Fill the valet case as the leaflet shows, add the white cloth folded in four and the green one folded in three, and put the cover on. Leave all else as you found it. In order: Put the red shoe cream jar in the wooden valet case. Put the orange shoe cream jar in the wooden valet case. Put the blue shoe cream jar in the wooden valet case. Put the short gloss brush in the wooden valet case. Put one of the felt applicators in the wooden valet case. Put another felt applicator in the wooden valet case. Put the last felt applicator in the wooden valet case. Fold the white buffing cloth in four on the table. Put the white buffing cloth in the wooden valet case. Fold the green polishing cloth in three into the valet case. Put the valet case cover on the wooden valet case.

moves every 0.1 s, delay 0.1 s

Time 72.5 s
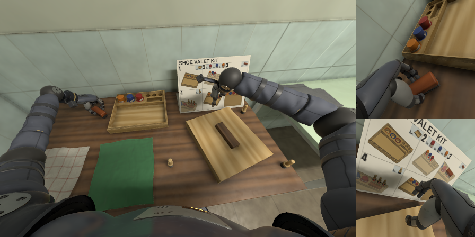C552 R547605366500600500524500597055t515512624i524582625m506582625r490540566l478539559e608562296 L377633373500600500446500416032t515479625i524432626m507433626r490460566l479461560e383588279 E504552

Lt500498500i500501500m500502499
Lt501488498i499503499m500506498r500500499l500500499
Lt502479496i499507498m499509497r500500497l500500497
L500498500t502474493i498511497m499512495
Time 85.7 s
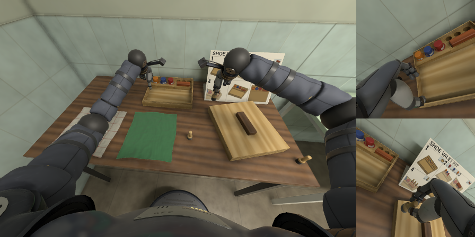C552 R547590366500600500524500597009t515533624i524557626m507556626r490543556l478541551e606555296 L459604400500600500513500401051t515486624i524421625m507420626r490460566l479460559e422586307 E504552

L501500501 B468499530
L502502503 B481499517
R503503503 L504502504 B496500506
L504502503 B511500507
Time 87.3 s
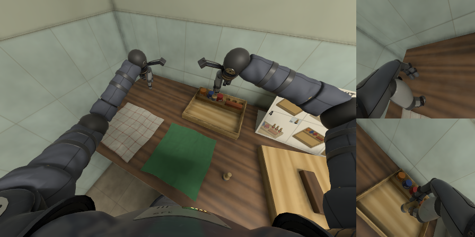C552 R547590366500600499524500597009t515533624i524557626m507556626r490543556l478541551e608555297 L459605399500600500513500401051t515486624i524421625m507420626r490460566l479460559e424586310 E504552

hold
hold
L499499499
hold
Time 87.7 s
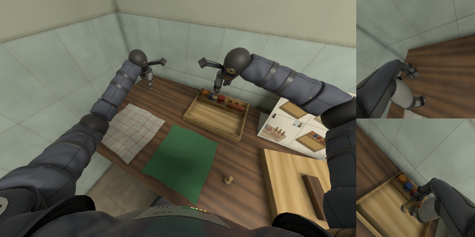C552 R547589366500600500524500597009t515533624i524557626m507556626r490543556l478541551e608555298 L459604400500600501513501401051t515486624i524421625m507420626r490460566l479460559e424586312 E504552

Rt499508498i499496498m499497499
R500500499
hold
hold
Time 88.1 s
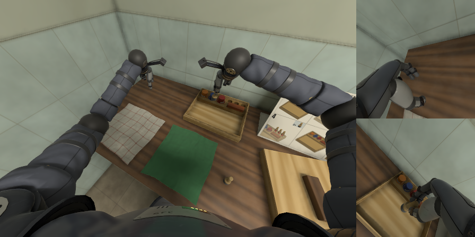C552 R547590366500600500524500597009t515533624i524557625m506556626r490543556l478541551e608555297 L459604400500600500513500401051t515486624i524421625m507420626r490460566l479460559e424586311 E504552

hold
R509502503500504500500
R519504506500509500500
R530506509500514500500
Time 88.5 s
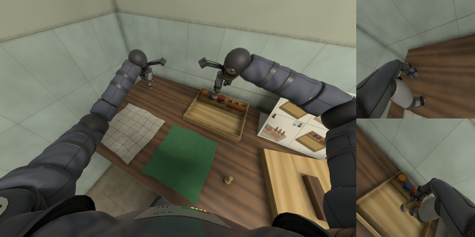C552 R550590367500600500528500596009t514533624i524557625m506556626r490543556l478541551e609555296 L459604400500600500513500401051t515486624i524421625m507420626r490460566l479460559e424586311 E504552

R537508511500517500500
R540508513500518500500
R541508514500519500500
R542508513500519499500e503500497
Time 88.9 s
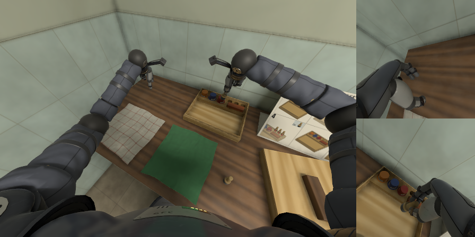C552 R566594372499600500552500586009t514533624i524557625m506556626r490543556l478541551e611557294 L459604400500600500513500401051t515486624i524421625m507420626r490460566l479460559e424586311 E504552

R542508513500519499500e502499498
R542507513500519500500e501499499
R542507513500519500500
R540507513501519499500
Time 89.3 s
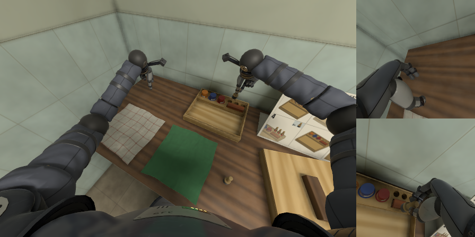C552 R582597377499600500572501570009t514533624i524557625m506556626r490543556l478541551e611557294 L459604400500600500513500401051t515486624i524421625m507420626r490460566l479460559e424586311 E504552

R536510512501519499500t501508497i499495498m500496498
R530514510500519500500
R524519508500519500500
R518527506500516499500t501508498i499496499
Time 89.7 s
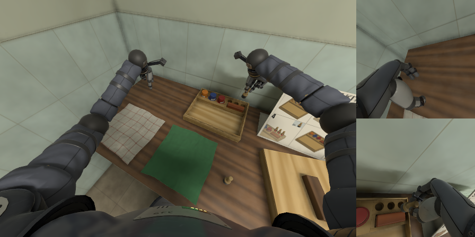C552 R599603383499600500590501543009t515533624i524557625m506556626r490543556l478541551e607559297 L459604400500600501513500401051t515486624i524421625m507420626r490460566l479460559e424586311 E504552

R513533504500513499500
R507532502
R502525500501502500500e497508501
R500513500
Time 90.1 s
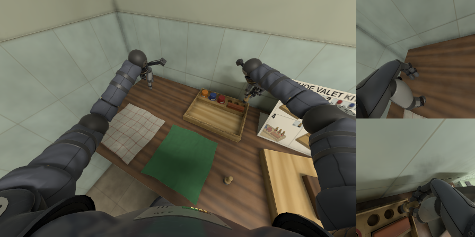C552 R604616384500600500596500528009t515533624i523557625m506556626r490543556l478541551e603564299 L459604400500600500513500401051t515486624i524421625m507420626r490460566l479460559e424586311 E504552

hold
hold
hold
hold
R500501499499500499500
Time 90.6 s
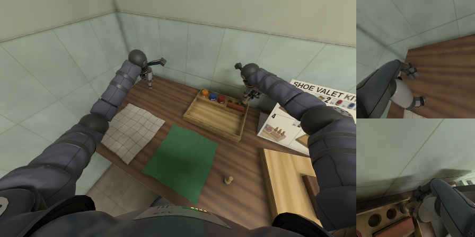C552 R604618385500600500596500528009t515533624i523557625m506556626r490543556l478541551e603564299 L459604400500600500513500401051t515486624i524421625m507420626r490460566l479460559e424586311 E504552

R500502498499500497500
R500504498499500496500
R500505499
R500506500
